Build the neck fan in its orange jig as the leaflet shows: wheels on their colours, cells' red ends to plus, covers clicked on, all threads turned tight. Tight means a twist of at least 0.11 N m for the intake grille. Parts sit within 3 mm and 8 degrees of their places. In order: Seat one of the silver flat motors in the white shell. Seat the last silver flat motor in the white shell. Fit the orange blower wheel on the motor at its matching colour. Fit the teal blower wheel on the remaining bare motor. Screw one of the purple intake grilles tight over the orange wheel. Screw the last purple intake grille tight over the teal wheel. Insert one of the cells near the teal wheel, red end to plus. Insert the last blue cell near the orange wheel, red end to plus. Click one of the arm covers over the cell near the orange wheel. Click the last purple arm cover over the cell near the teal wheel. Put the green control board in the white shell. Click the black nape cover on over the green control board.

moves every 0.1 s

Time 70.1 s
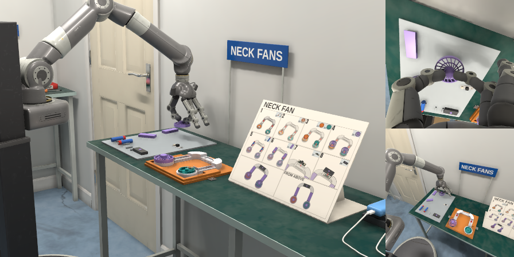C514 R488623778500600500580500440016t500479658i530611667m500518660r470612667e405502766

R503500446500466500500i500497502m500485492r500497502
R503499443500464500500
R503499441500463500500t500511494i500497502m500483491r500499501
R503500441500463500500t500512494m500482491r500498501
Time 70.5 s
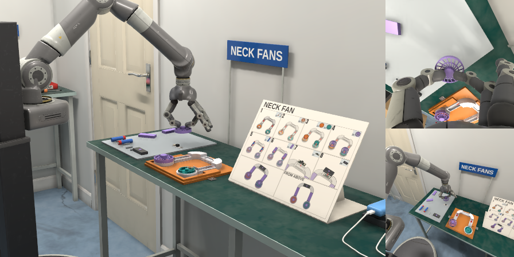C514 R489623752501600501600499491016t500479659i530608669m500518660r470610669e410495749

R503500441499463500500
R504500441499463500500t500513493i500498501m500481490r500500499
R503500441499463501500t500514492i500497501m500480489r500498501
R504500441500463500500i500497502m500480488r500496502
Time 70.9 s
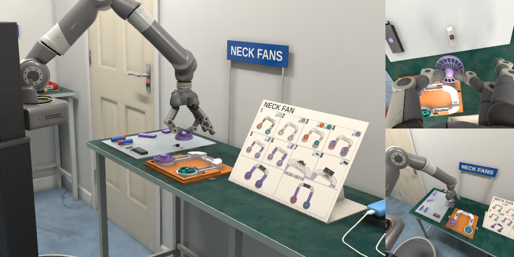C514 R491623726500600500588500547015t500479659i530605671m500517660r470608670e413492732

R503500442500463500500
R503500441499463500500t500515491i500498501m500478487r500496502
R503500442499463500500
R503500442500463500500t500516490i500497501m500477486r500497502
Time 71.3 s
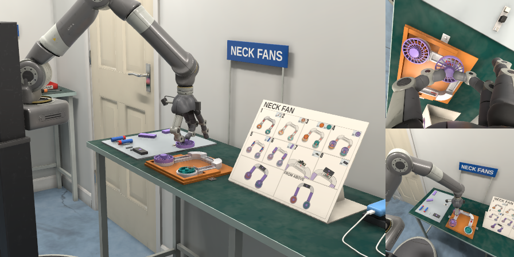C514 R492623700500600500548500588015t500479659i530602672m500517660r470603672e416492714

R503500441500463500500
R503500441500463500500i500498501m500476485r500497502
R504500444500464500500
R503501447500466500500t500517489i500498502m500475484r500497501
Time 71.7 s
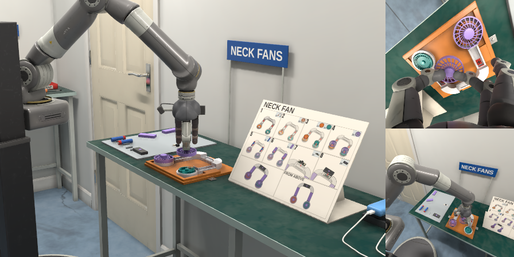C514 R494623674500600500493500600015t500479659i530601673m500517660r470600674e417495696

R502503454499470500500
R502505462499475499500t500518488i500497502m500473483r500498501
R502505473500482499500
R501505481500488500500t500519488m500472482r500498501
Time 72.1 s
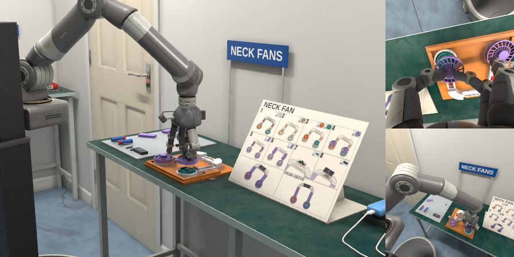C514 R494625659500600500460500592015t500479659i530598675m500517660r470598675e417500685

R500504490499494500500
R500503496499498499500i500498501r500497501
R500502499500499500500
hold
